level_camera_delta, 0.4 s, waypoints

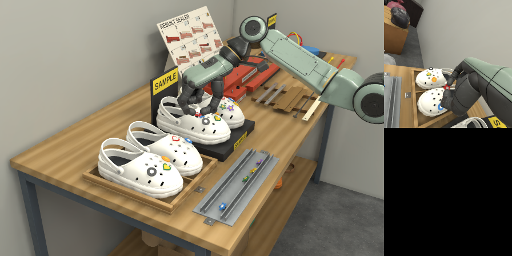R 20 483 978, -17 98 -4, -92 -18 -35, 4, tips 23 38 129, 25 70 131, 8 52 80, -14 50 72. Base. Camera 644, 1 47 88, 100 -2 0

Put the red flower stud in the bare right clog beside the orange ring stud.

R419547460500465508496t500503499i501497498m500500500r500500500
